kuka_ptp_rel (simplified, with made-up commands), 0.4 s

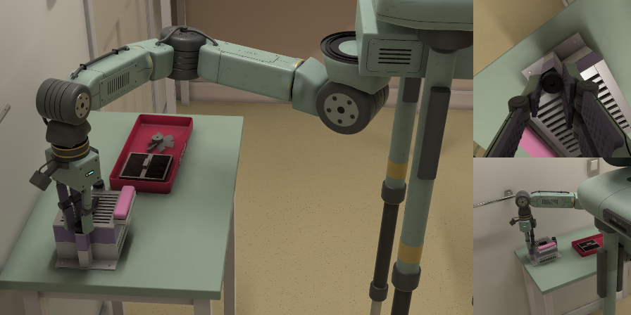R joints 25 93 -80 96 94 -99 -164, 710 209 839, 0 0 -100, 83 -56 0, 22. Torso joints 583. Base. Camera 328 1284 1690, 8 -84 -54, -100 -9 0

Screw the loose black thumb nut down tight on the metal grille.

PTP_REL {A1 -0.10, A2 0.02, A3 -0.04, A4 -0.11, A5 -0.10, A6 -0.03, A7 -0.37}
GRIP(0.3)
